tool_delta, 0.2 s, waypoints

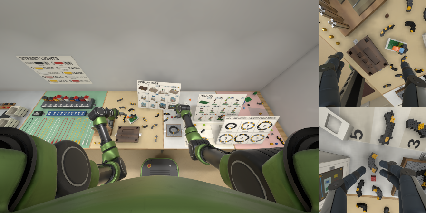R 179 957 479, 1 100 -2, 24 -2 -97, 30, tips 0 -24 146, 12 23 147, -12 23 147. L -339 815 351, 0 100 0, 67 0 74, 126, tips 0 75 145, 12 -74 147, -12 -74 147. Base. Head 0 59. Camera 1006, 0 86 51, 100 0 0

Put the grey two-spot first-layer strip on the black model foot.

R500500520500500499501t500501500i500500500m500500500 B500500500
